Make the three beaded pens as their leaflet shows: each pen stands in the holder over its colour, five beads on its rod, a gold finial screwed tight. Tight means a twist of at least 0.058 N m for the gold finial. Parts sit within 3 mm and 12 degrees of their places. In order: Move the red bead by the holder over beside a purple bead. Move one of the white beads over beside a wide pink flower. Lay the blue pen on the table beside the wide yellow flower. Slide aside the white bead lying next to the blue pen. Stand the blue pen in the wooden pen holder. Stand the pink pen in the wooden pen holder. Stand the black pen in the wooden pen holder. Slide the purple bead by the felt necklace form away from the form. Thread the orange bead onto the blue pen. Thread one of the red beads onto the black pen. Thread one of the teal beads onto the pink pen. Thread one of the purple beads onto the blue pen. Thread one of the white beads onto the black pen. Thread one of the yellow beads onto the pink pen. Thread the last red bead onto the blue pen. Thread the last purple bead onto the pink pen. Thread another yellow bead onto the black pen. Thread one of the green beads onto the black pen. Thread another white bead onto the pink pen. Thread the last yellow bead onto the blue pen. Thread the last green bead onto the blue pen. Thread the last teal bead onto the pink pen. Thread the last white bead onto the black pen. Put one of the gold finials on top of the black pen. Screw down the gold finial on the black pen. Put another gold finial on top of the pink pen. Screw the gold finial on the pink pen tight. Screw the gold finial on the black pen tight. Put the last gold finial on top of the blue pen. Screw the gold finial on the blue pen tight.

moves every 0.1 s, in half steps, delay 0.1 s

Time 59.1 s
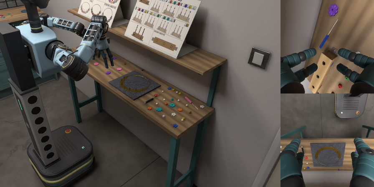C536 R446659550499600500433500574111t519434631i519566631m481566631r481434631e426633482 L411704694544582537466554423040t519528612i519472612m481472612r481528612e314653697

Le494534495
L498498500
hold
hold
hold
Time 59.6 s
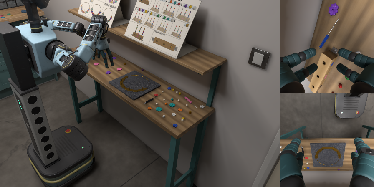C536 R446659550500600500433500574111t519434631i519566631m481566631r481434631e426633482 L411704694544581538466554423040t519528612i519472612m481472612r481528612e314660696

L519516506501518508500t500494497i500505497m500505497r500495497
L541532512500538516500t500498499i500503499m500503499r500497499
L556546518500554524500t500494497i500510496m500510496r500491496
L562550520499558528500t500498498i500502498m500502498r500498498
L558548518497556528500t500498499i500502499m500502499
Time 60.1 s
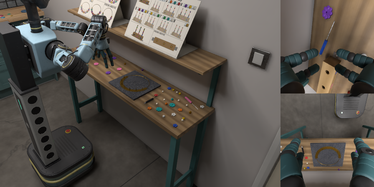C536 R446659550500600500433500574111t519434631i519566631m481566631r481434631e426633482 L419710696542587527442548434028t519523609i519479609m481479609r481522609e321661695

L552544517493550529500t500497499i500504498m500504498r500495498
L541538516487540529500t500493496i500511494m500511494r500489494
L531530513481530530500t500498499i500503499m500503499r500497499
L519524512475518532500t500496499i500506498m500506498r500495498
L513520509472512533500t500502502i500495503m500495503r500504503
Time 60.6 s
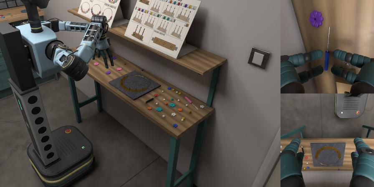C536 R446659550500600500433500574111t519434631i519566631m481566631r481434631e426633482 L427718699529595510419530449018t519518607i519485606m481485606r481516606e333661693

L511520509470508535500
L509518507470508533500
L506512503480506522500
L500506500489504511500
hold
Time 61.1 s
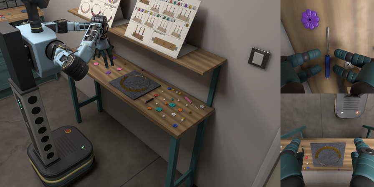C536 R446660550500600500433500574111t519434631i519566631m481566631r481434631e426633482 L429722700507599489412501452024t519520609i519480609m481480609r481519609e351661685

hold
hold
hold
L498508500500498500500
L498516500
L498522502
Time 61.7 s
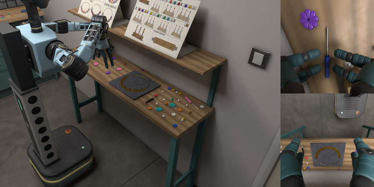C536 R446659550500600500433500574111t519434631i519566631m481566631r481434631e426633482 L429723700507599489412501452024t519520609i519480609m481480609r481519609e352661684

L498522502
L498522502
L498520500
L498516500
L496512500
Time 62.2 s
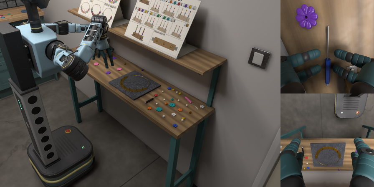C536 R446659550500600500433500574111t519434631i519566631m481566631r481434631e426633482 L429728700506599489413500451024t519520609i519480609m481480609r481519609e353663683

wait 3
Lr500501501
hold
Lm500500501
Lr500502501
hold
Lr500502502
hold
Lr500502502
hold
L496502500500498502500m500500501
L496498500
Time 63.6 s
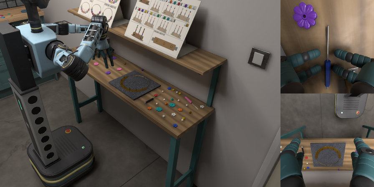C536 R446659550500600500433500574111t519434631i519566631m481566631r481434631e426633482 L429729700507599489413501451024t519520609i519480609m481480609r481519609e353663683

Lm500500502r500503502
L496498500500500500500
L496498500
hold
hold
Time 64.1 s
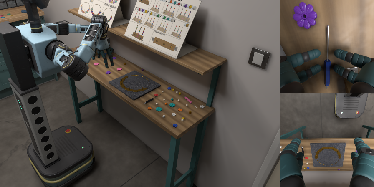C536 R446659550499600500433500574111t519434631i519566631m481566631r481434631e426633482 L429728700506599490413500451024t519520609i519480609m481480610r481521610e353663683

Lm500501500
Lt500495500i500505500m500506499r500494499
hold
Lt500495500m500506499r500494499
Lt500495500i500505500m500506499r500494499
Lt500495500i500505500m500505500r500495500
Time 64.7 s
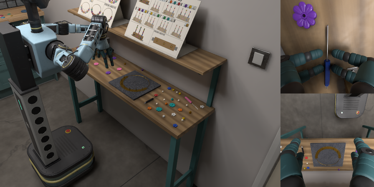C536 R446659550499600500433500574111t519434631i519566631m481566631r481434631e426633482 L428728700506599490413500451013t519514609i519485609m481487609r481515609e353663683

Lt500495500i500505500m500505500r500495500
Lt500495500i500505500m500501500r500499500
Lt500495500i500505500m500499499r500501499
Lt500495500i500505500m500499499r500501499
Li500505500
